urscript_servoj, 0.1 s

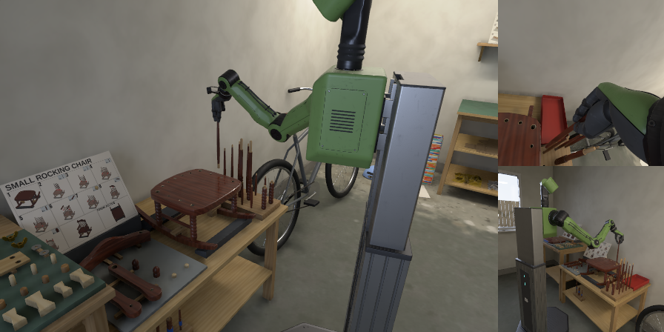R joints 41 32 89 -100 36, 599 -451 432, 3 -7 -100, 64 -77 7, 1, tips 15 37 124, 24 50 125, 6 54 125, -10 41 59. Torso joints 764. Base. Camera 17 917 838, 27 -88 -39, -95 -31 3
servoj([0.7116, 0.5538, 1.5559, -1.7372, 0.6206])
rq_move(253)
set_thumb([0.015, 0.037, 0.124])
set_index([0.024, 0.050, 0.125])
set_middle([0.006, 0.054, 0.125])
set_ring([-0.010, 0.041, 0.059])
set_torso([0.764])
set_base([0.000, 0.000, 0.0000])

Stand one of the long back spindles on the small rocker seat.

servoj([0.8077, 0.4681, 1.5125, -1.7237, 0.4850])
rq_move(255)
set_thumb([0.015, 0.042, 0.122])
set_index([0.024, 0.049, 0.124])
set_middle([0.006, 0.051, 0.124])
